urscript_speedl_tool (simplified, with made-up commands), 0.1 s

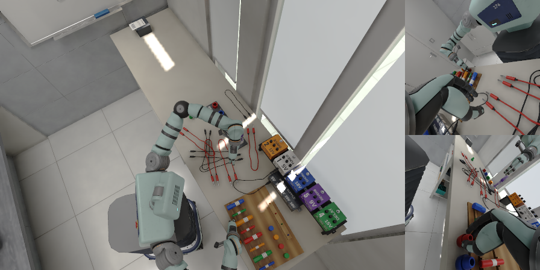R 29 1475 140, 0 100 0, 13 0 99, 15, tips 13 25 104, 18 51 105, 3 53 105. L 46 1347 485, 0 100 0, 7 0 100, 21, tips 13 -23 104, 18 -56 105, 3 -56 105. Base. Camera 1509, -8 90 42, 100 8 0

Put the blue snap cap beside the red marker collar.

right: speedl(in_tool([-0.030, -0.002, -0.117, 0.00, 0.00, 0.00]), a=5)
right: rq_move(186)
right: set_thumb([-0.001, 0.031, -0.002])
right: set_index([0.000, -0.020, 0.001])
right: set_middle([-0.001, -0.020, 0.000])
left: speedl(in_tool([0.000, 0.000, 0.000, 0.00, 0.00, 0.00]), a=5)
left: rq_move(189)
left: set_thumb([0.000, 0.000, 0.000])
left: set_index([0.000, 0.000, 0.000])
left: set_middle([0.000, 0.000, 0.000])
set_base([0.000, 0.000, 0.00])
